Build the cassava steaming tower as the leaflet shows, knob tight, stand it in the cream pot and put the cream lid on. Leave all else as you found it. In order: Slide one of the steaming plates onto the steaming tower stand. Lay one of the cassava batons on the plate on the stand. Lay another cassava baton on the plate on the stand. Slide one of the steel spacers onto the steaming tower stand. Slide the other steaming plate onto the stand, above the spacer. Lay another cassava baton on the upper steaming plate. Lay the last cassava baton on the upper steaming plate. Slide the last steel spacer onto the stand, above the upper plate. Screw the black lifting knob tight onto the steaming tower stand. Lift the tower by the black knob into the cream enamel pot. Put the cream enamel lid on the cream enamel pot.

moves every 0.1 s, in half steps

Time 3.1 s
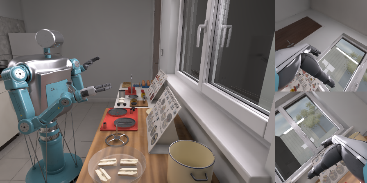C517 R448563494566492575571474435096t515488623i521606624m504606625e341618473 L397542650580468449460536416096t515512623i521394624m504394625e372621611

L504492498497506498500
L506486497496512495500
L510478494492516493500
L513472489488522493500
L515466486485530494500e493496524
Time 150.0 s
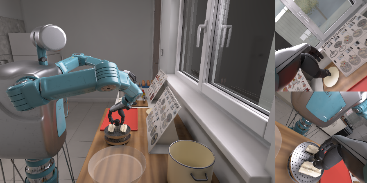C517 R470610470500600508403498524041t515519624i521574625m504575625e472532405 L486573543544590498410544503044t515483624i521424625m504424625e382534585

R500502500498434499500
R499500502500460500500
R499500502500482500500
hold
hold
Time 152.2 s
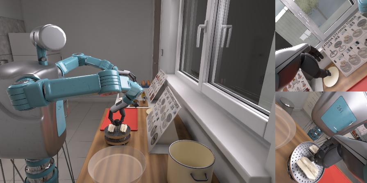C517 R470610470497600507400498494018t515528624i521562625m504559625e471538411 L486573543544590498410544503044t515483624i521424625m504424625e382534585

R500500500501556498500m500494498
R500500500501584498500
R498500499500602500500t502521493i500485495m501493497
R498500499500610500500t502524492i499483494m501492497e492448424
R497500501500612500500t503526491i499482493
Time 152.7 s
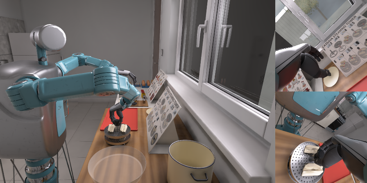C517 R470610470503600506422499563017t515528624i521562625m504559625e472531394 L486573543544590498410544503044t515483624i521424625m504424625e382534585

R497500501500610500500i499483494m500491496
R497498501500582500500
R498498499500546500500
R498498499500524500500
R500498500500516500500
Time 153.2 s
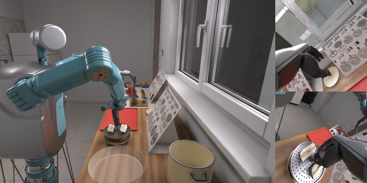C517 R470610470506600504474498597017t515528624i522561625m503558625e467516392 L486573543544590498410544503044t515483624i521424625m504424625e382534585

R499498502498514499500
R499498502498514499500
R499498502498516499500
R499498502498516499500
R499498502498514499500
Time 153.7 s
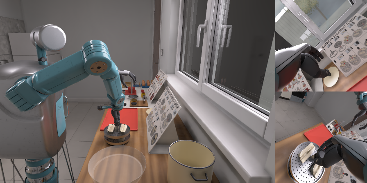C517 R470610470507600503488498599017t515528624i522561625m503558625e465511396 L486573543544590498410544503044t515483624i521424625m504424625e382534585

R499498502500514500500
R501496503502514501500
R501498503500516500500e493488512
R500498500497516498500
R501498498497516498500e493488508
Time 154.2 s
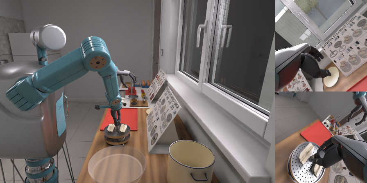C517 R470610470507600502501498600017t515528624i522562625m503558625e463508399 L486573543543590498410544503044t515483624i521424625m504424625e382534585

R501498498498524499500
R501498503500558500500e498496508
R500498504500592500500t505526491i498482493m501493497e509518508
R499500502499606502500e524548507
R500500500499610502500e530568520
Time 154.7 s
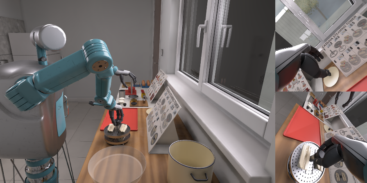C517 R470610471507600499549497587017t515528624i522561625m504558625e466513400 L486573543544590498410544503044t515483624i521424625m504424625e382534585

R500500500499612502500e531584534
R502500501497610501500e526594547
R502500501499610502500
R502500501500612500500
R502500501500612500500
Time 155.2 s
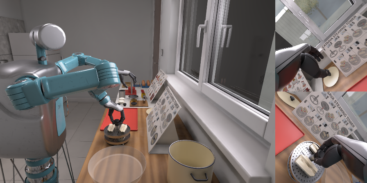C517 R470610470502600494600498506017t517528624i522561625m504558625e470532413 L486573543543590498410544503044t515483624i521424625m504424625e382533585

R503500502500610500500e487540568 L502500501
R503500502500610500500e489554551
R504500500500610500500e493580533
R504500498500608500500e490558529
R499502497499596502500e487504532
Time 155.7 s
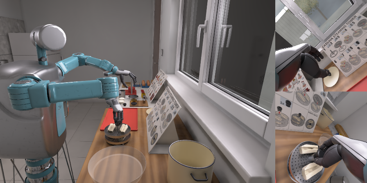C517 R470610470496600495558498419017t517528624i522561625m504558625e467547426 L486573543544590498410544503044t515483624i521424625m504424625e382534585

R497502501499564502500e474420542
R501500498502536501500e471404539
R504500498503524499500e481446521
R504500498502520501500e488472509
R504500498502512501500
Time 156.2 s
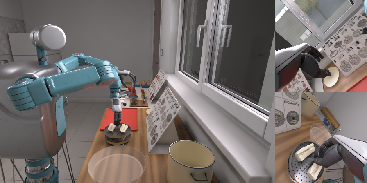C517 R470611470493600497513498401016t517528624i522561625m504557625e461532434 L486573543543590498410544503044t515483624i521424625m504424625e382534585

hold
Rt502524492i498484494m501495498e498492499
Rt502526491i498482494
hold
Rt502522493i498485495m500495498
Rt500510498i499493498m500498499
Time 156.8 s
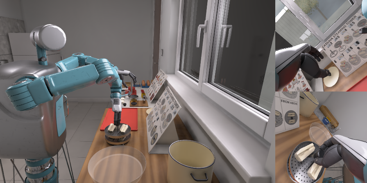C517 R471610470493600497511498401017t517528624i522562626m504558625e461531435 L486573543544590498410544503044t515483624i521424625m504424625e382534585

R501500498500496500500t500499500i500500499m500501500e505504491
R500500500500486500500i500501500e508508486
R500500500502470501500t500499500i500502500m500502500e512510484
R500500500502444501500t500499500i500502500m500503500e518514473
R500500500500416500500t500496500i500505500m500506500e527532460
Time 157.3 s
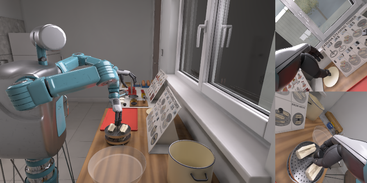C517 R471610470494600496533498406022t517525625i522564626m504560625e463533432 L486573543544590498410544503044t515483624i521424625m504424625e382534585

R499500502500400500500t499491500i500510500m500515500e532544447
R498500503503392499500i499510500
R498500503503390499500t499496500i499506500
R497500501500390500500t499501500
R497500501500390500500
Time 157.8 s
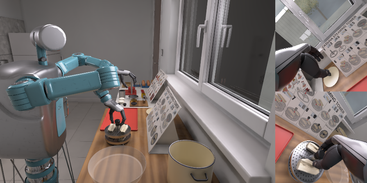C517 R470610470499600493594499465042t516517625i521574626m504574625e469535417 L486573543544590498410544503044t515483624i521424625m504424625e382534585

R498500499500388500500
R497500498500388500500e509470406
R497500498500390500500
R498500499502390501500e499478401
R499502497501390503500
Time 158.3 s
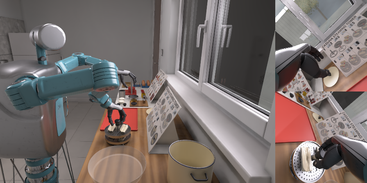C517 R470611470506600495572499569041t515519625i521575626m504575625e471528394 L486573543544590498410544503044t515483624i521424625m504424625e382533585

R502500497502400501500e487466442
R501498498502414501500
R503498499501424503500e475426527
R504498500502446501500e475430548
R506496501503472499500
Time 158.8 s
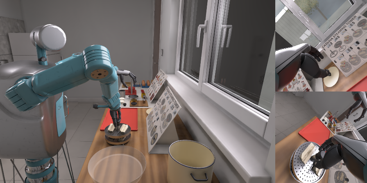C517 R470610470507600501505498600041t515519625i521575626m504575625e466514392 L486573543544590498410544503044t515483624i521424625m504424625e382533585

R502500501500484500500
R502500501500486500500
R502500501500486500500
R501498503500486500500e494490515
R500498500500484500500
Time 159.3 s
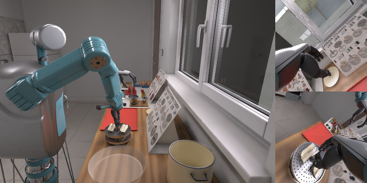C517 R470610470507600503491498600041t515519625i521575626m504575625e464509399 L486573543544590498410544503044t515483624i521424625m504424625e382533585

R500502496497482501500e502504501
R502502497497484501500
R500502500500484500500
R500500500500484500500
R500500500500484500500
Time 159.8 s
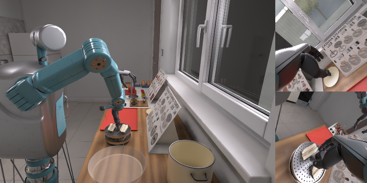C517 R470611470506600503476498597041t515519625i521575626m504575625e464510399 L486573543544590498410544503044t515483624i521424625m504424625e382534585

R501500498500484500500
R500500500500484500500
R500500500500458500500e510518503
R499498502502420501500e522546506
R501500498500396500500e532574509
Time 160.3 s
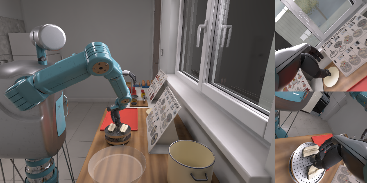C517 R469610470505600506443498582041t515519625i521575626m504575625e467515400 L486573543544590498410544503044t515483624i521424625m504424625e382533585

R504502498500390500500e531594518
R504502498498392499500e525600533
R504500498498396499500e514590549
R503500499500418500500e504566550
R500500500500444500500
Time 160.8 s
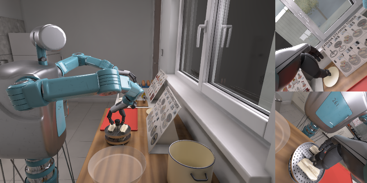C517 R470610469499600507400498504041t515519625i521575626m504575625e472537408 L486573543543590498410544503044t515483624i521424625m504424625e382533585

R499500502500470500500
hold
R499500502498498499500
hold
R498500499500500500500t500502500i500498500m500499500
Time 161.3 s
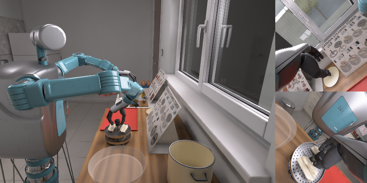C517 R470610470498600507400499490041t515519625i521575626m504575625e471539412 L486573543543590498410544503044t515483624i521424625m504424625e382533585

Rt500506500i500494500m500495500
R500500500
Rt500505500i500494500m500495500
Rt500505500i500494500m500495500
Rt500505500i500494500m500495500
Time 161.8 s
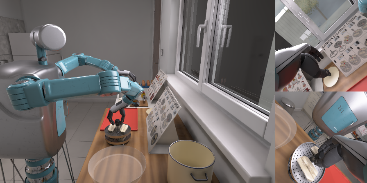C517 R470610469498600507400498490029t515525625i521568626m504569625e471539412 L486573543544590498410544503044t515483624i521424625m504424625e382533585

Rt500499500i500494500m500495500
Ri500494500m500495500
Ri500494499m500495500
Ri500498499m500495500
Rm500495500
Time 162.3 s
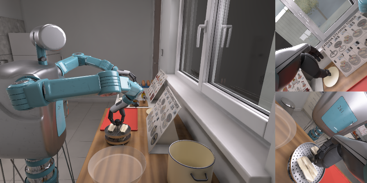C517 R470610469498600507400498490022t515523625i521560626m504561626e471539412 L486573543544590498410544503044t515483624i521424625m504424625e382533585

Rt500504500i500498500m500499500
Rt501514497i500492498m500497498
Rt501520495i499487496m500495497
Rt501520494i499487495m500494497
Rt501520494i499486495m500492497
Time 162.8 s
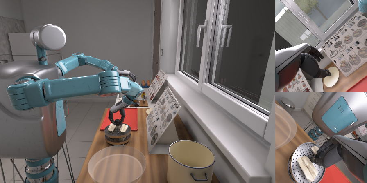C517 R470611469498600507400498490017t516527624i521559625m504560625e471539412 L486573543544590498410544503044t515483624i521424625m504424625e382533585

Ri499486495e497484510
Rt501520494i499486495m501492497e495476513
R499500502500510500500
R499500502500526500500t501521494i499486495m501492497e507504472
R500500500501554498500t502523493i498485494
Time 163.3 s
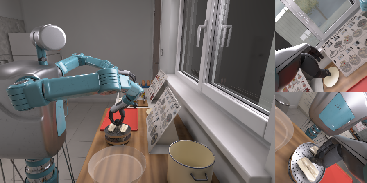C517 R470611469498600507400498504016t515527624i522558625m504560625e471536411 L486573543543590498410544503044t515483624i521424625m504424625e382533585

R499500502499582497500t502524492i498484493m500491496
R499500502498600499500t502526491i498483493m500490496
R500500500500608500500
R500500500501612498500
R500500500501612498500
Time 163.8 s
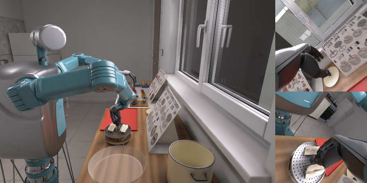C517 R470611470505600505443499582016t515528624i521558625m503560625e471527392 L486573543544590498410544503044t515483624i521424625m504424625e382534585

R500500500500588500500
R501500498500550500500
R502500497500524500500
R502500497500518500500
R501500498498516499500
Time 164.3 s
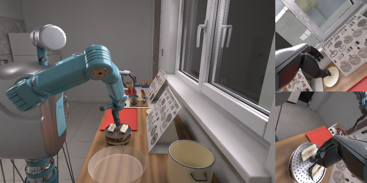C517 R470611470506600504477497597016t515528624i521558625m503560625e467516392 L486573543543590498410544503044t515483624i521424625m504424625e382534585

R501500498497516501500
R501500498497516501500
R501500498498516499500
R499500497498514499500
R500498500500514500500
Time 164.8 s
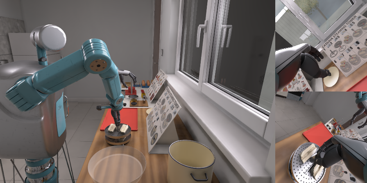C517 R470611470507600503490497600016t515528624i521558625m503560625e465511397 L486573543544590498410544503044t515483624i521424625m504424625e382534585

R499498502500516500500
R500498500497516501500e493488512
R500500500497516501500
R499500497497518501500
R500500500497542501500
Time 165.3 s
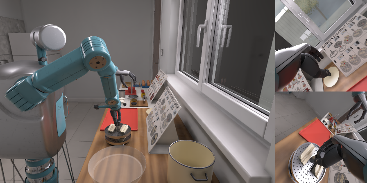C517 R470611470507600502505498600016t515528624i521557625m503560625e463509398 L486573543544590498410544503044t515483624i521424625m504424625e382533585

R501498503500578500500e496496519
R501498503500602500500e512522511
R502500501497608501500e528556511
R500500500497610501500e537586521
R500500500499610502500e534604533
